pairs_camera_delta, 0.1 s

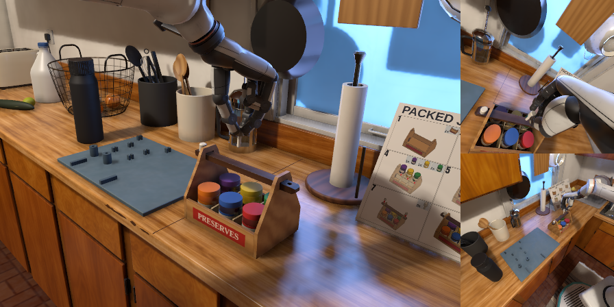R 22 -58 793, 2 90 43, 86 -24 46, 4, tips 22 53 176, 34 84 179, 8 72 175, -14 61 80, -31 59 72. Base. Camera 495, 2 -92 -38

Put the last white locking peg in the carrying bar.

position x=+42 y=+14 z=-32 rotation rx=-0.1 ry=+0.4 rz=-0.4 grip=-4 thumb thumb_x=+3 thumb_y=+10 thumb_z=-3 index index_x=-2 index_y=-10 index_z=-3 middle middle_x=+0 middle_y=+0 middle_z=+0 ring ring_x=+0 ring_y=+0 ring_z=+0 little little_x=+1 little_y=+0 little_z=+0 | base forward=+0 left=+0 turn_left=+0.0
